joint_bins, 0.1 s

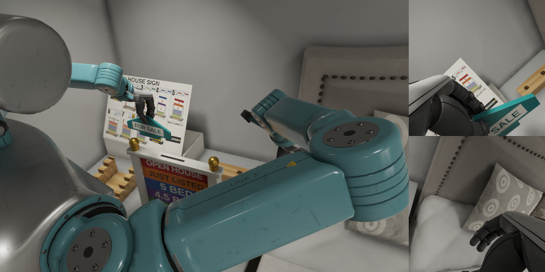R joints 121 44 -123 105 74 -69 89, 522 -253 1100, -11 6 -99, 90 -42 -12, 42, tips 15 18 124, 24 75 125, 6 76 125. L joints 99 56 -97 117 52 -78 81, 510 259 1093, 4 1 -100, -97 -25 -4, 3, tips 15 -37 124, 24 -55 126, 6 -56 125. Torso joints 390. Base. Camera -51 -478 1613, 63 55 -55, 63 -78 -6

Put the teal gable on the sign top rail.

128 128 128 128 128 128 128 113 128 128 128 128 128 128 128 128 128 132 117 133 128 134 118 134 0 128 128 128 128 128 128 128 128 128 128 128 128 128
